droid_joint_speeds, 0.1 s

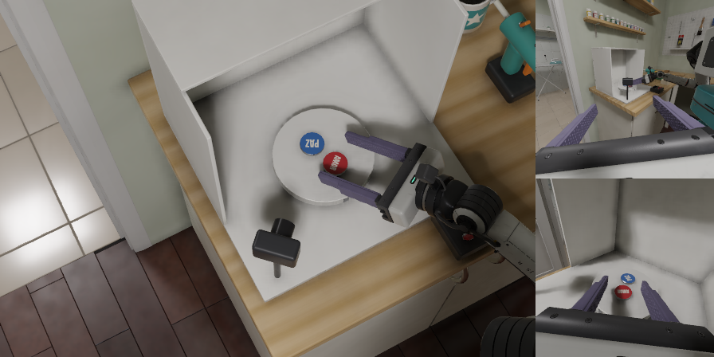R joints -43 20 50 127 -124 35 -12, 364 -550 931, 90 -25 -37, -27 -96 0, 76. L joints 34 40 -20 102 -60 74 -48, 443 74 1085, -3 -98 -18, -99 0 15, 128. Torso joints 369. Camera 267 66 2315, 14 -36 -92, -95 -30 -2

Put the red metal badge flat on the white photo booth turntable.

[-0.50, 0.48, 0.65, 0.40, 0.47, 0.64, 0.50, 0.41, 0.04, 0.01, 0.00, 0.02, 0.01, 0.00, 0.05, 0.00, -0.020]
